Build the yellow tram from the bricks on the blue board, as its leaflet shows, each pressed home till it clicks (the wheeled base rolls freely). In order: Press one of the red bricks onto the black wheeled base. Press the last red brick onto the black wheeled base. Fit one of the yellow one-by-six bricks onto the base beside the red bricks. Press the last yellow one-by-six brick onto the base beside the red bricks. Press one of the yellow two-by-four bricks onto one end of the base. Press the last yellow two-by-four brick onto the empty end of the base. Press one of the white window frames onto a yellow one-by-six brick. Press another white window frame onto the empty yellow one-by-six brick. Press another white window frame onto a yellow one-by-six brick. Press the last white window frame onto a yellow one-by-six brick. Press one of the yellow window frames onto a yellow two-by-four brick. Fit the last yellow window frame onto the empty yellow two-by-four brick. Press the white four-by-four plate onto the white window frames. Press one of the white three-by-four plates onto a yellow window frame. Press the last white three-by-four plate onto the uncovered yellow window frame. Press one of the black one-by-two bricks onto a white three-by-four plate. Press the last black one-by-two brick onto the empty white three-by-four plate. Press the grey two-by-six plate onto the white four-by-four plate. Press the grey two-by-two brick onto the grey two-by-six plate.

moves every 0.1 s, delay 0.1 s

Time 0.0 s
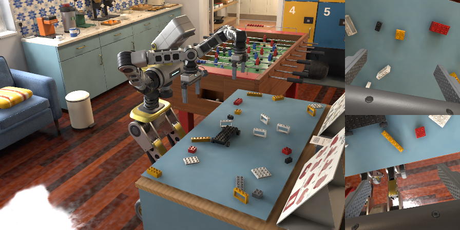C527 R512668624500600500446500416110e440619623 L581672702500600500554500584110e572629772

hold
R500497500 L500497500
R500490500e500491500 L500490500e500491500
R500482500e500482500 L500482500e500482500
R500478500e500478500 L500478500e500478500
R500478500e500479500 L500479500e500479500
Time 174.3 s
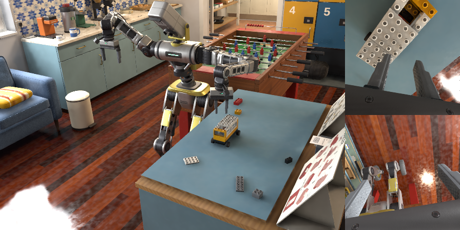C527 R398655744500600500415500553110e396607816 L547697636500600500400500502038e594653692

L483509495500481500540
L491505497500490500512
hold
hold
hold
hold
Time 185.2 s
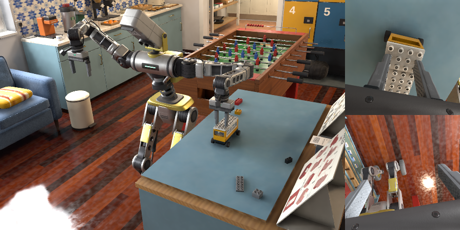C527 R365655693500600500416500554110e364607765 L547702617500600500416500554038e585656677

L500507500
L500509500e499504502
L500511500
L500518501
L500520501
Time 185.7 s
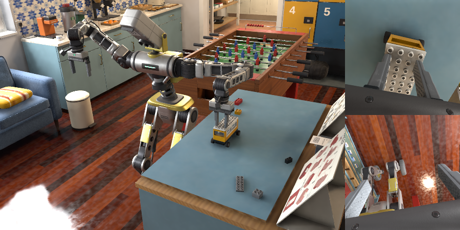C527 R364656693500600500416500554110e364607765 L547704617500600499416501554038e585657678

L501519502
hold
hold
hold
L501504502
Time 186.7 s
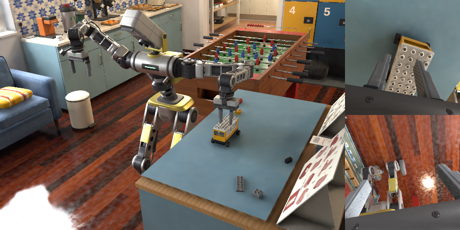C527 R364655693500600500416500554110e364607765 L553698612499600496410500544052e585656678

L554511465491476502500e499502497
L554514465491476501500e499500496
L554515465491476500500e497500490
L555515465491476499500e495502484
L555515465490476499500
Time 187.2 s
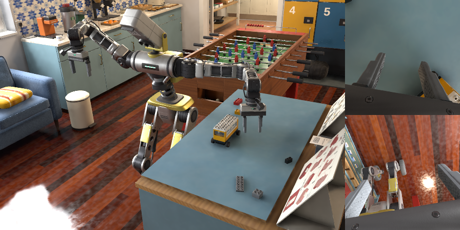C527 R365655693500600500416500554110e363607765 L582703593500598480400500501056e585657676

L555515465490477498500
L553516467492478497500
L547518470493480496500
L536518477494484496500
L524516485496489497500
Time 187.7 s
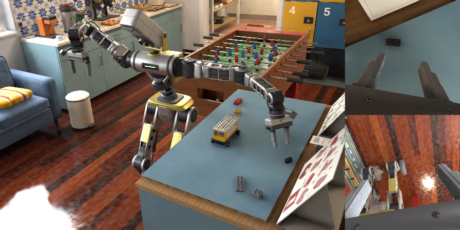C527 R365655693500600500416500554110e363607765 L611712575514594468409500459056e578657660

L512509492
L504503497499499499500
hold
hold
L499511500500499500500
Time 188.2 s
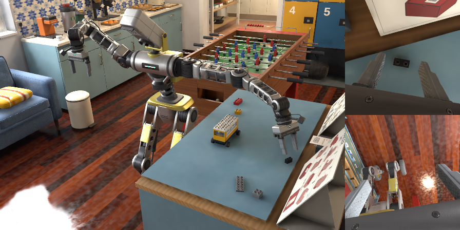C527 R365655693500600500416500554110e363607765 L618716571519592466413500450056e574657653

L498522500
L498524500
L499521500
L499514501
L499506500
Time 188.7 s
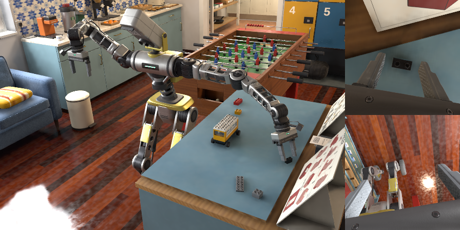C527 R365655693500600500416500554110e363607765 L617726571520592467414500450056e572658651

L500502500
hold
hold
L500499500500500500460
L499499500500500500460
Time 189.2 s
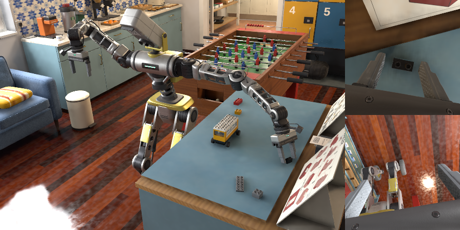C527 R365655693500600500416500554110e363607765 L617727571520592467414500450056e572659650

L500500500500500500462
hold
hold
hold
L493486503500502501500
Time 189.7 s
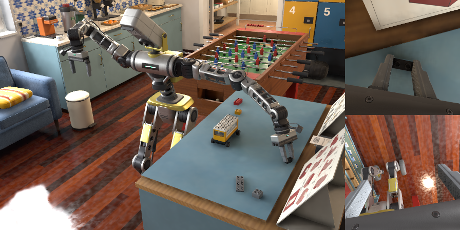C527 R365655693500600500416500554110e363607765 L617727571520592467414500450031e572658650

L486472508500506501500
L477469515500510500500e523498541
L467473520500514500500e522502544
L459476524500518500500e518503546
L450479530500523500500
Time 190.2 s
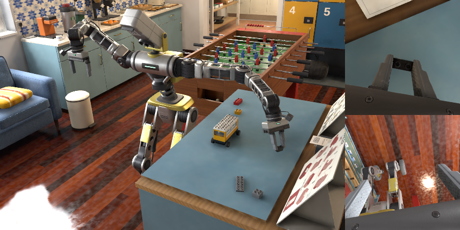C527 R365655693500600500416500554110e363607765 L607715577515592464407500463031e581657667

L442481535500526501500
L439483537501527501500e507502537
L439484537501527501500e504504531
L439485537501527501500e502502526
L439486537501527501500e501502522
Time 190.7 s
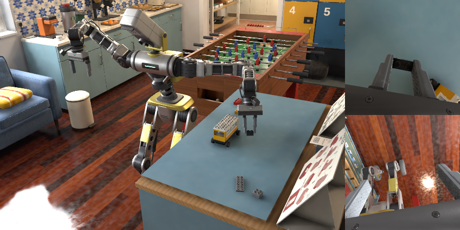C527 R365655693500600500416500554110e363607765 L574703598495592460401501514031e587658689

L440488537501526501500e500502517
L447493533502523501500e500502511
L460501525502518501500
L475506516501512501500
L488504507
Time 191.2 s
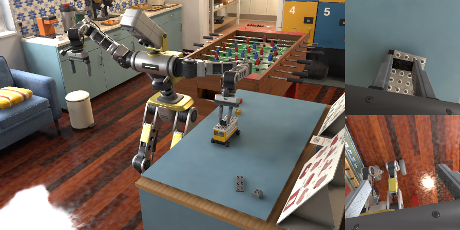C527 R365655693500600500416500554110e363607765 L547699615481592466414501551031e587659698

hold
L499501500
hold
hold
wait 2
L497503496500501500500
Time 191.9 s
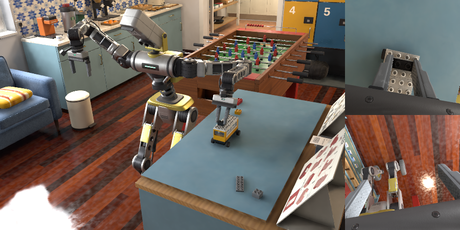C527 R365655693500600500416500554110e363607765 L546700616479592467416500554031e587659699

L495505492
L496505493
L499504498
L500503500
L500503500
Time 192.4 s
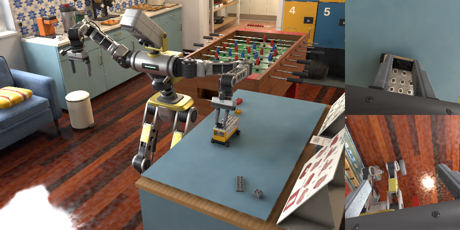C527 R365655693500600500416500554110e363607765 L544702613479592467416500554031e587659696

L500504500
L500504500
hold
hold
hold
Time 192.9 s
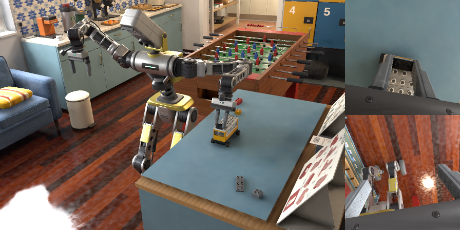C527 R365655693500600500416500554110e363607765 L544703613479592467416500554031e587659696

L500505500
L500508499
L500507499
hold
hold
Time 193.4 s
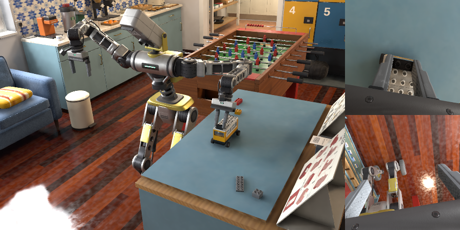C527 R364655693500600500416500554110e363607765 L544703613479592466416500554031e587658696

hold
L501504501
L502502502
L501501501
L501501500501500500510
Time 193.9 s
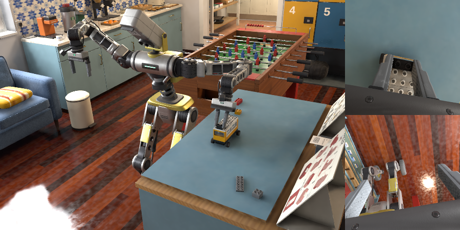C527 R365656693500600500416500554110e363607765 L544703613479592467416500554031e587658696

L500501500500500500508
hold
hold
hold
hold
L502486500e500504499
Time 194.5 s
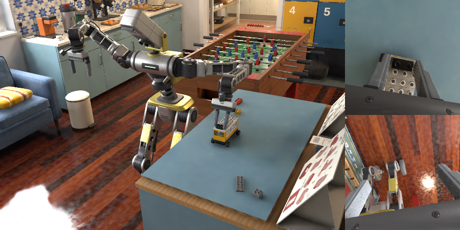C527 R365655693500600500416500554110e363607765 L544703613479592467416500554039e587658696

L506473502501499499500
L520473509504496498500
L537480516506492497500
L550491521507490496500e499497522
L556501524509489496500e498496522
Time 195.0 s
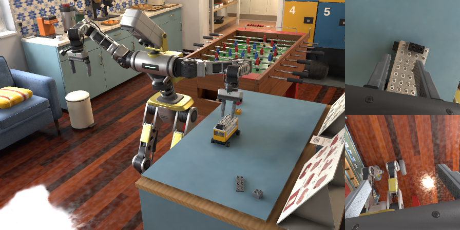C527 R365655693500600500416500554110e363607765 L556692618485595471412500547039e587658699

L557507525509488496500e498495522
L557510525509488496500e498495518
L557510525510488496500e498495512
L557510525510488497500e498491509
L556510525510489498500e499491504
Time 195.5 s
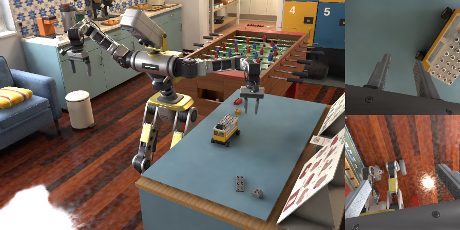C527 R365655693500600500416500554110e363607765 L588696632496599486403500526039e586655710

L553509524509490498500e500493499
L542507519507491498500e501495496
L529505513505494498500e501496495
L515503506503497499500e500498498
hold
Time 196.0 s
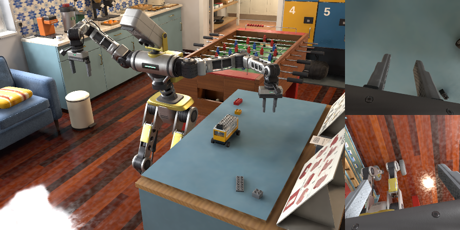C527 R365656693500600500416500554110e363607765 L611700642500600500401500510039e586652710

hold
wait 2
L500500500
B501500500
B507500500
B517500499
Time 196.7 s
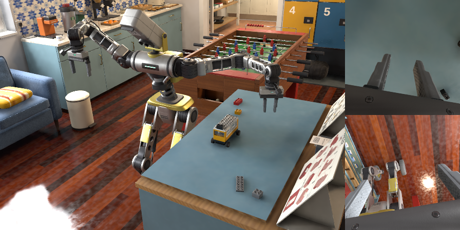C527 R364655693500600500416500554110e363607765 L611700642500600500400500510039e586652709

B526500499
B534500498
B542500498
B549500498
B554500498
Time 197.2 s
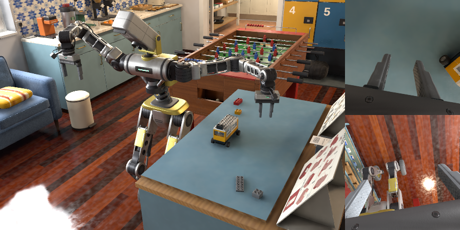C527 R355655678500600500416500554110e355607752 L601700626500600500401500510039e578652696

B559500497
B563500497
B566500497
B567499497
B567499497
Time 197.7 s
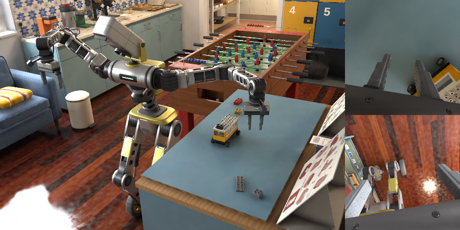C527 R335655650500600500416500555110e337607725 L581700595500600500401500512039e559652666

B567500497
B566500497
B563500497
B559500497
B554500497
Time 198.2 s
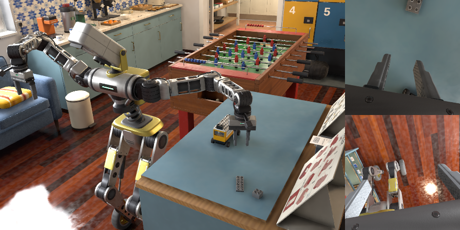C527 R316655624500600500417500556110e317607696 L561700566500600500401500513039e538652634

B548500498
B541500498
B533500498
B525500499
B517500500
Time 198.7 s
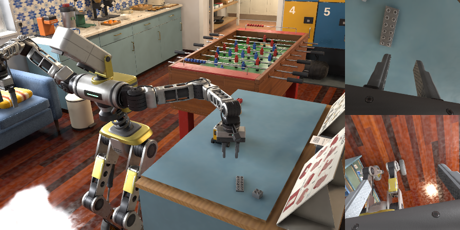C527 R301656603500600500418500557110e303607676 L545700543500600500401500514039e524652612

B509500500
B502500502
B500500510
B500500520
R500500499 B501500530
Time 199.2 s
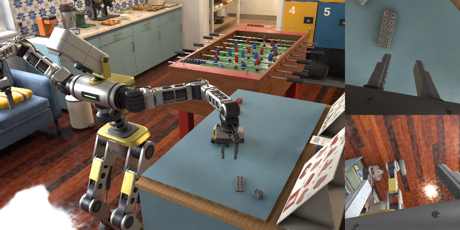C527 R300655598500600500416500555110e300607671 L546700543500600500401500511039e521652610

L500500500 B502500539
L501500501 B502500547
R500500499 B502500555
B502500562
L500500501 B502500567
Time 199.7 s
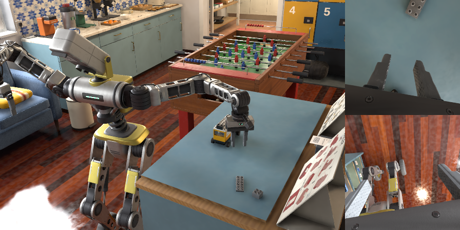C527 R309655578500600500408500539110e296607652 L560700568500600500400500494039e524652628

L500500501 B502500572
R501500500 B502500575
B502500577
B503500578
B503500578
